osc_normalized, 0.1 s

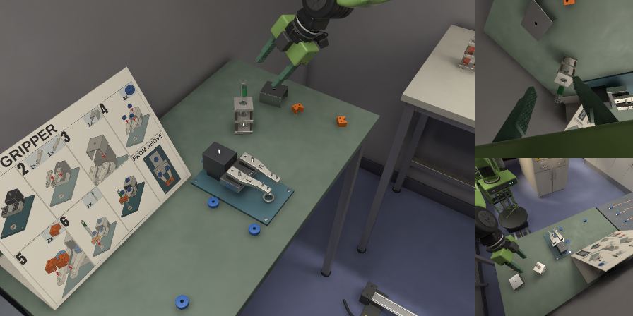R 1093 -219 166, 51 9 -86, -74 56 -38, 67. Base. Camera 821 670 844, 26 -63 -73, -93 -36 -1

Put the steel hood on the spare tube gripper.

[0.019, -0.133, -0.054, 0.119, -0.037, -0.228, -0.29, 0.000, 0.000, 0.000]
